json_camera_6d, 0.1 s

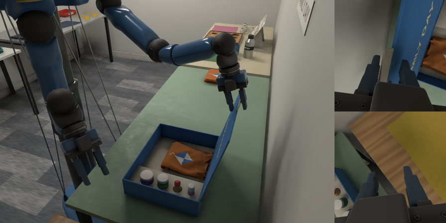R -197 177 696, 41 91 4, -76 36 -54, 46. L 251 -19 893, 31 88 35, -88 11 47, 36. Base. Camera 881, -1 -83 -55
{"right": {"position": [-0.197, 0.177, 0.696], "rotation": [0.505, -0.192, -0.841, -0.759, 0.365, -0.539], "gripper": 0.046}, "left": {"position": [0.251, -0.019, 0.893], "rotation": [-0.375, 0.454, -0.808, -0.875, 0.114, 0.470], "gripper": 0.036}, "base": [0.000, 0.000, 0.000]}

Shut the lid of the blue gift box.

{"right": {"position": [-0.198, 0.177, 0.696], "rotation": [0.505, -0.192, -0.841, -0.759, 0.365, -0.539], "gripper": 0.046}, "left": {"position": [0.247, -0.021, 0.894], "rotation": [-0.375, 0.454, -0.808, -0.875, 0.113, 0.470], "gripper": 0.031}, "base": [0.000, 0.000, 0.000]}
